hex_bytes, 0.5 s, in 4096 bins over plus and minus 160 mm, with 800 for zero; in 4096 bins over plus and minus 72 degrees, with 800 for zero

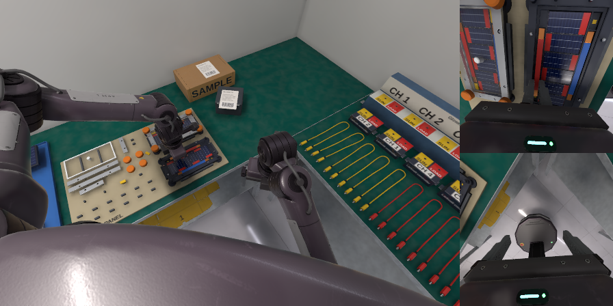R 102 576 235, 0 100 0, 98 0 -21, 110. L -209 685 411, -12 98 15, 51 19 -84, 8. Camera 718, 0 85 52, 100 0 0

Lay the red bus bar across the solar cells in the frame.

80080080080080080000081A80D811800800800F2D
